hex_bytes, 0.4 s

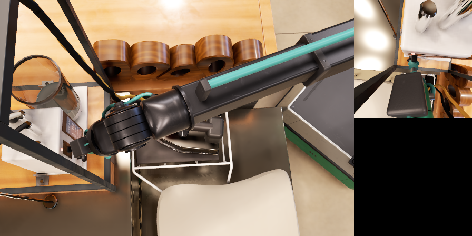R -210 727 144, -64 77 -4, -34 -24 91, 40. Camera 951, -1 96 28, 100 1 0

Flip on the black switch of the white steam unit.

61D7BE6928277E4828000
